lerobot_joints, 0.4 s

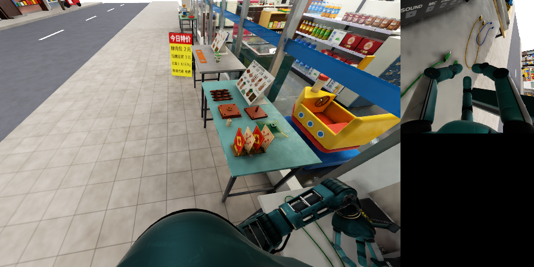R joints 77 34 85 -38 -89 139, 7 -504 942, -84 5 -54, -22 88 42, 22, tips 0 -20 153, 17 10 152, -17 10 152. Torso joints 629. Base. Head -9 48. Camera 108 -12 1524, 66 -10 -74, -15 -99 0
{"j1.pos": 76.9, "j2.pos": 33.7, "j3.pos": 85.1, "j4.pos": -37.5, "j5.pos": -88.8, "j6.pos": 139.3, "grip.pos": 15, "thumb_x.pos": 0.0, "thumb_y.pos": -19.7, "thumb_z.pos": 152.6, "index_x.pos": 16.8, "index_y.pos": 9.7, "index_z.pos": 152.3, "middle_x.pos": -16.7, "middle_y.pos": 9.7, "middle_z.pos": 152.3, "t1.pos": 629.0, "forward.pos": 0.0, "left.pos": 0.0, "turn_left.pos": 0.0, "pan.pos": -8.7, "tilt.pos": 48.0}

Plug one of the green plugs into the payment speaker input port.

{"j1.pos": 76.9, "j2.pos": 34.4, "j3.pos": 86.2, "j4.pos": -37.5, "j5.pos": -90.2, "j6.pos": 138.2, "grip.pos": 15, "thumb_x.pos": 0.0, "thumb_y.pos": -19.6, "thumb_z.pos": 152.6, "index_x.pos": 16.9, "index_y.pos": 10.3, "index_z.pos": 152.4, "middle_x.pos": -16.8, "middle_y.pos": 10.2, "middle_z.pos": 152.4, "t1.pos": 592.5, "forward.pos": 0.0, "left.pos": 0.0, "turn_left.pos": 0.0, "pan.pos": -8.7, "tilt.pos": 48.0}
